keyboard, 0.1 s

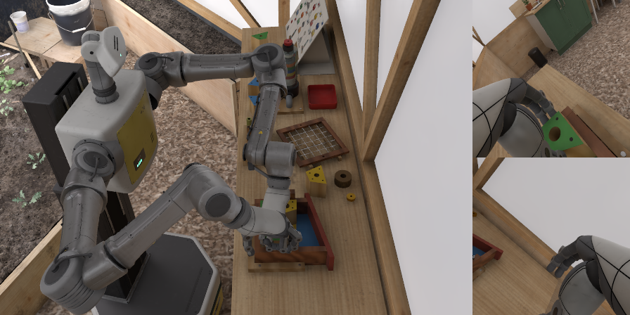R 8 926 688, 0 100 0, 100 0 10, 66, tips 12 10 134, 25 92 135, 7 92 135, -11 43 71. L 13 1168 915, -1 100 -1, 22 1 97, 46, tips 13 -18 134, 26 -82 135, 7 -79 135, -11 -47 60. Base. Camera 1268, -5 69 73, 100 7 0

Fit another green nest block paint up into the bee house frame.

L> f4 x15
